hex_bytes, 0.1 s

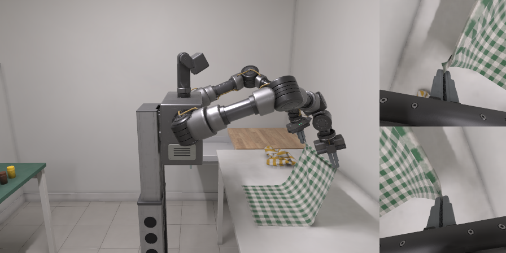R 610 481 1131, 37 93 0, 89 -36 -28, 3. L 614 496 1499, 37 93 -1, -90 35 -25, 2. Base. Camera 1609, 0 26 96, 100 1 0

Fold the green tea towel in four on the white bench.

802804800800800800F36800800800800800800F7F800800800
